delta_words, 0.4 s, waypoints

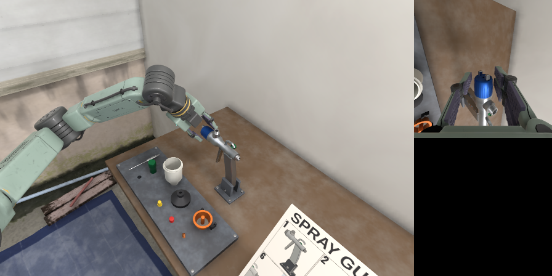R 15 476 567, 45 82 36, 64 -58 51, 46. Base. Camera 1466, 3 67 74, 100 -5 0

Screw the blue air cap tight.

R right 3 near 1 tipaway 0 close 17
